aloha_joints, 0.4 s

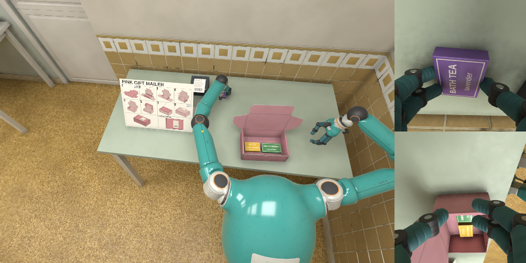R joints 108 104 -45 122 128 -87 -126, 401 -242 173, 5 35 -94, -100 2 -5, 28, tips 0 -23 145, 12 22 147, -12 22 147. L joints 116 49 -72 48 81 -68 -70, 794 227 24, 44 -5 -90, 10 99 0, 47, tips 0 32 145, 12 -34 147, -12 -29 146. Torso joints 313. Base. Camera -196 262 1174, 50 7 -86, 9 -100 -3
[2.021, 0.856, -1.253, 0.835, 1.415, -1.183, -1.217, 0.37, 0.000, 0.032, 0.145, 0.012, -0.034, 0.147, -0.012, -0.029, 0.146, 1.883, 1.809, -0.789, 2.132, 2.227, -1.525, -2.199, 0.22, 0.000, -0.023, 0.145, 0.012, 0.022, 0.147, -0.012, 0.022, 0.147, 0.313, 0.000, 0.000, 0.000]

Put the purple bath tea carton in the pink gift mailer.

[2.055, 0.893, -1.274, 0.894, 1.434, -1.214, -1.187, 0.25, 0.000, 0.013, 0.140, 0.012, -0.015, 0.143, -0.012, -0.017, 0.144, 1.884, 1.809, -0.789, 2.131, 2.227, -1.526, -2.199, 0.22, 0.000, -0.023, 0.145, 0.012, 0.022, 0.147, -0.012, 0.022, 0.147, 0.312, 0.000, 0.000, 0.000]
